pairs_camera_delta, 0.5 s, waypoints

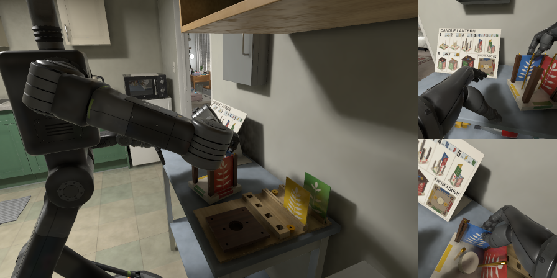R 71 52 960, 1 84 55, 87 -27 41, 0, tips 14 38 124, 23 51 126, 6 53 125, -10 43 56, -22 42 51. L -163 72 1055, 66 75 -2, -63 53 -57, 96, tips 15 12 123, 21 -106 124, 4 -106 125, -13 -107 122, -28 -104 102. Base. Camera 540, -2 -94 -35

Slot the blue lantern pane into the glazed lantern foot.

R: position x=+0 y=+1 z=+0 grip=+14 thumb thumb_x=+0 thumb_y=-7 thumb_z=+0 index index_x=+0 index_y=+9 index_z=+0 middle middle_x=+0 middle_y=+8 middle_z=+1 ring ring_x=+0 ring_y=-2 ring_z=+2 little little_x=+1 little_y=+0 little_z=+0 | L: position x=+0 y=+0 z=+0 | base forward=+0 left=+0 turn_left=+0.0
